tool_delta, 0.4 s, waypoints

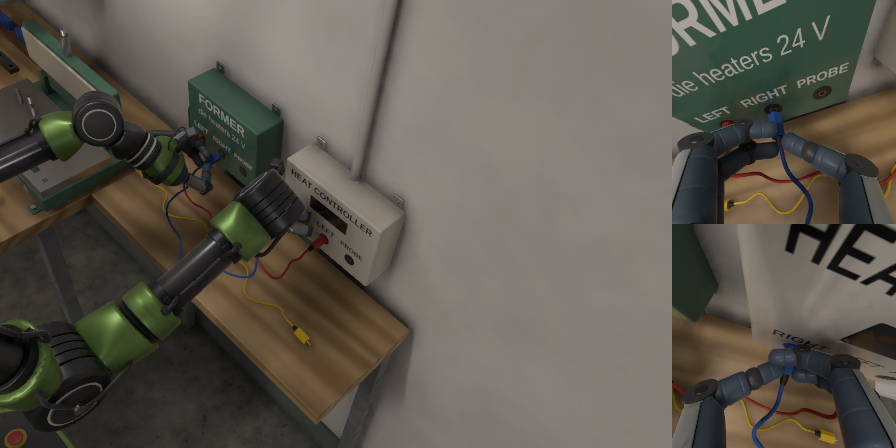R 26 839 707, 44 77 46, 88 -27 -39, 0, tips 0 -8 127, 12 -5 126, -12 14 130. L -133 838 829, 55 60 59, 49 35 -80, 2, tips 0 6 130, 12 -15 131, -12 -12 131. Base. Camera 961, 9 76 64, 99 -12 0

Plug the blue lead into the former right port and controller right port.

R504501503500501500500t500512495i500492493m500477482 L503500506500500500498t500481481i500518489m500519489 B500500500
